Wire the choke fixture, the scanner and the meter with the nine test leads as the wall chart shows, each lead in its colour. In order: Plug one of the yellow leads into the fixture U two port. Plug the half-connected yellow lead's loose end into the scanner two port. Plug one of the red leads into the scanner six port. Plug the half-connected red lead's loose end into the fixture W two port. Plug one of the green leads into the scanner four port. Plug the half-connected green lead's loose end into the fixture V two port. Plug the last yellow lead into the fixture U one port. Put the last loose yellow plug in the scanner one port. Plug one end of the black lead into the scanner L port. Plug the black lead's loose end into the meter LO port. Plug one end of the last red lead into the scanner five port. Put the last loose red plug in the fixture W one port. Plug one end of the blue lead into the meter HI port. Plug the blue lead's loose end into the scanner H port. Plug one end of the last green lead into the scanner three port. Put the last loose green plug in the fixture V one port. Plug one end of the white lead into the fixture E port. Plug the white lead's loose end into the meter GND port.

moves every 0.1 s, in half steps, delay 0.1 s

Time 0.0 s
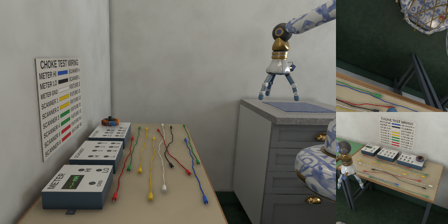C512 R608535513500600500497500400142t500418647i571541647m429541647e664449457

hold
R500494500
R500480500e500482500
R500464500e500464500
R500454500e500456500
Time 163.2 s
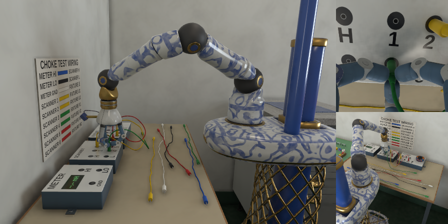C512 R444585479500600501539499592008t500487632i512507632m491505630e515485461

R500500500t500497500i502501500m497502500
R500488500t500492501i507504500m492505501
R500476500t500488500i511507500m488507501
R502456501t500490501i510506501m489506502
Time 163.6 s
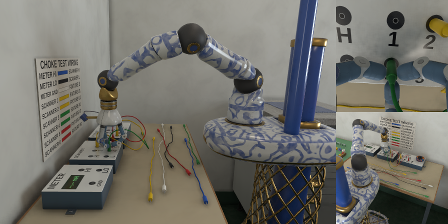C512 R444584479500600501539499592020t500481632i516509632m486508631e515484462

R502434501t500495500i506503501
R502412501
R506398501498498499500e526456506
R513398506498482499500
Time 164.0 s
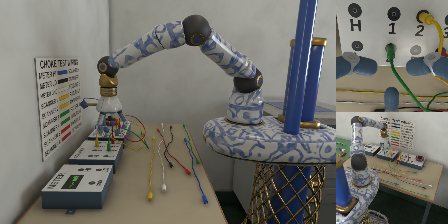C512 R444567479500600500539500592037t500473633i523513633m477513633e520475463

R518412513501464498500
R520442539501452498500
R521472564499444497500
R521492573499438497500
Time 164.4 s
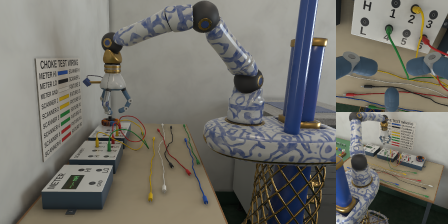C512 R448551485500600500511500599037t500473633i523513633m477513633e525464469

R519504573501436498500
R517510569501434498500
R514512565499432497500
R514514565498432499500e494490539
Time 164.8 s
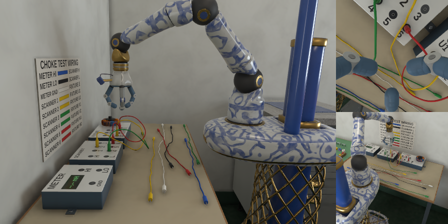C512 R452552501500600500462501592037t500473633i523513633m477513633e525459480

R514514565500432500500
R514512561500430500500
R512512560500430500500
R512512560500430500500
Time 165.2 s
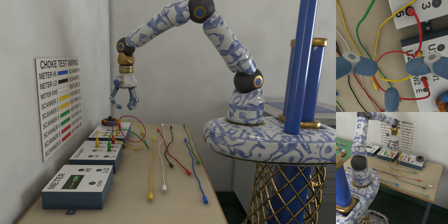C512 R455555515500600499420501560037t500473633i523513633m477513633e524457489

R512512560501428498500
R513512558501428498500
R513512558498428499500
R513512558498430499500
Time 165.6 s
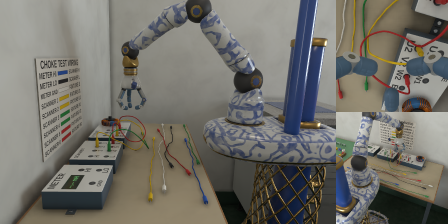C512 R458558528501600499400501510037t500473633i523513633m477513633e523456499

R512512560500430500500
R512512560500430500500e496502538
R512512560500430500500e496504538
R512512560498430499500e498504544
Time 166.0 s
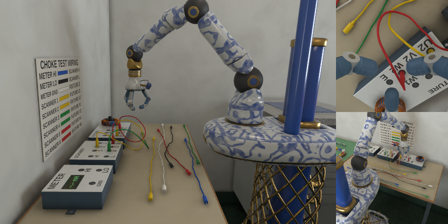C512 R461561542501600499410500457037t500473633i523513633m477513633e522457509

R514512561498430499500e499504547
R513514563500430500500e499506547
R511516562499432502500e499510547
R513522563500434500500
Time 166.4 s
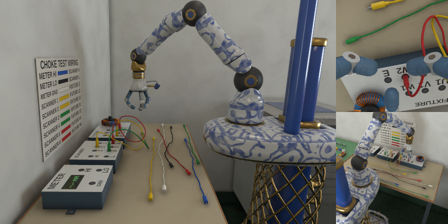C512 R464564555501600499445500417037t500473633i523513633m477513633e522458519

R514528561500434500500
R513540558500434500500
R511552553499438502500
R506562541499442502500
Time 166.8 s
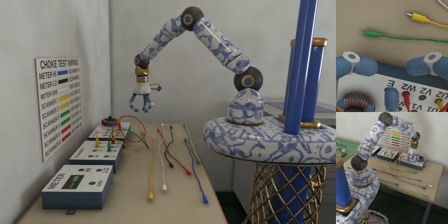C512 R467572569501600499492499400037t500473633i523513633m477513633e520463531

R506570528500448500500
R504568511500462500500
R501560503499476502500
R500542500
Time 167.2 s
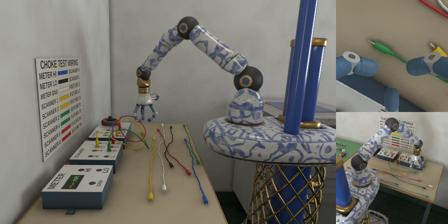C512 R468586574502600498526498403037t500473633i523513633m477513633e517471539

R500526500502498501500
R502512501
hold
hold
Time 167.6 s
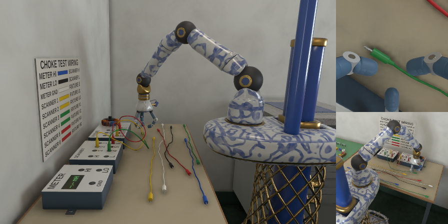C512 R468592574501600499528498404037t500473633i523513633m477513633e516473539

hold
hold
R499504502
R496508503
R496508503
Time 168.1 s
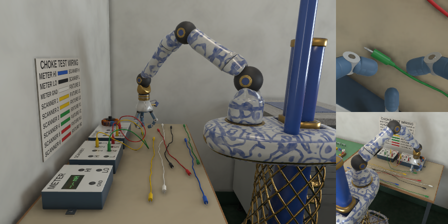C512 R467592574501600499528498404037t500473633i523513633m477513633e516474540

R498508504
R500510504
R498510504
R498508504
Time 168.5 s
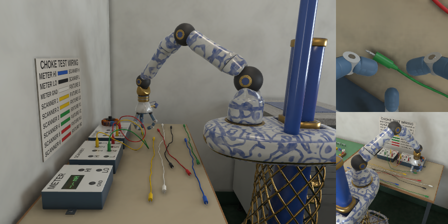C512 R467595575501600499528498404037t500473633i523513633m477513633e515476541

R497506505
R497508505
R498510504
R498510504
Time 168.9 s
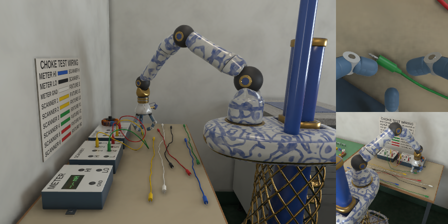C512 R466597576501600499528498404037t500473633i523513633m477513633e514477542

R498508504
R499508502
R499510502
R500510500
